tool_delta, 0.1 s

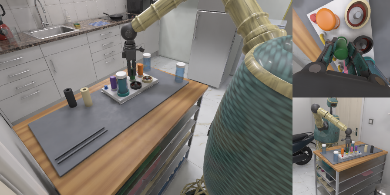R -97 447 875, 0 100 0, 15 0 -99, 31. Base. Camera 546, -1 60 80, 100 2 0

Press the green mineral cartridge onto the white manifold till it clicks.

R500500498500500500492 B500500500
